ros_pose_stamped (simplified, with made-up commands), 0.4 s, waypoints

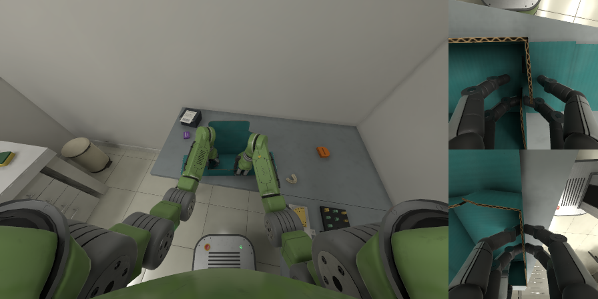R 472 -77 63, 1 24 -97, -100 3 0, 0, tips 18 -6 145, 18 6 145, -18 7 145, -18 -5 145. L 544 85 25, 1 0 -100, 3 100 0, 44, tips 18 30 147, 18 -30 146, -18 -7 139, -18 6 138. Base. Head 0 55. Camera 100 0 795, 57 0 -82, 0 -100 0
right_pose: {position: {x: 0.4722, y: -0.0765, z: 0.0629}, orientation: {x: -0.693, y: 0.711, z: 0.085, w: 0.089}}
right_gripper: {position: 0.0000}
right_thumb: {thumb_x: 0.0183, thumb_y: -0.0062, thumb_z: 0.1452}
right_index: {index_x: 0.0184, index_y: 0.0057, index_z: 0.1453}
right_middle: {middle_x: -0.0184, middle_y: 0.0070, middle_z: 0.1451}
right_ring: {ring_x: -0.0184, ring_y: -0.0050, ring_z: 0.1447}
left_pose: {position: {x: 0.5443, y: 0.0849, z: 0.0249}, orientation: {x: 0.017, y: 1.000, z: -0.001, w: 0.006}}
left_gripper: {position: 0.0439}
left_thumb: {thumb_x: 0.0184, thumb_y: 0.0301, thumb_z: 0.1468}
left_index: {index_x: 0.0184, index_y: -0.0298, index_z: 0.1464}
left_middle: {middle_x: -0.0184, middle_y: -0.0075, middle_z: 0.1391}
left_ring: {ring_x: -0.0184, ring_y: 0.0059, ring_z: 0.1383}
base: {forward: 0.0000, left: 0.0000, turn_left: 0.000}
head: {pan: 0.001, tilt: 0.961}

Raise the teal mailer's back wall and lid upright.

right_pose: {position: {x: 0.4718, y: -0.0769, z: 0.0535}, orientation: {x: -0.691, y: 0.712, z: 0.087, w: 0.085}}
right_gripper: {position: 0.0003}
right_thumb: {thumb_x: 0.0185, thumb_y: 0.0214, thumb_z: 0.1271}
right_index: {index_x: 0.0184, index_y: -0.0341, index_z: 0.1160}
right_middle: {middle_x: -0.0184, middle_y: -0.0315, middle_z: 0.1174}
right_ring: {ring_x: -0.0184, ring_y: 0.0314, ring_z: 0.1179}
left_pose: {position: {x: 0.5453, y: 0.0855, z: 0.0190}, orientation: {x: 0.017, y: 1.000, z: 0.001, w: -0.001}}
left_gripper: {position: 0.0000}
left_thumb: {thumb_x: 0.0184, thumb_y: 0.0005, thumb_z: 0.1425}
left_index: {index_x: 0.0184, index_y: -0.0088, index_z: 0.1438}
left_middle: {middle_x: -0.0184, middle_y: 0.0071, middle_z: 0.1330}
left_ring: {ring_x: -0.0184, ring_y: -0.0074, ring_z: 0.1331}
base: {forward: 0.0000, left: 0.0001, turn_left: 0.000}
